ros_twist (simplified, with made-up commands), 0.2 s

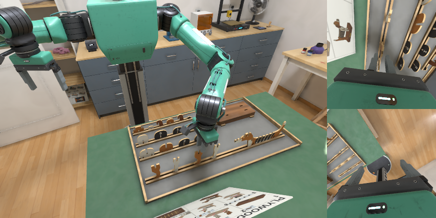R 427 -349 390, -1 0 -100, -39 -92 0, 110. L 697 153 148, 0 0 -100, -100 -1 0, 22. Base. Camera 1040 -106 687, -74 23 -64, 32 95 -3

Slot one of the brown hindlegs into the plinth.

right_twist: {linear: {x: 0.000, y: 0.000, z: 0.000}, angular: {x: 0.00, y: 0.00, z: 0.00}}
right_gripper: {position: 0.110}
left_twist: {linear: {x: -0.010, y: -0.012, z: -0.037}, angular: {x: 0.00, y: 0.00, z: 0.00}}
left_gripper: {position: 0.022}
cmd_vel: {linear: {x: 0.000, y: 0.000}, angular: {z: 0.00}}
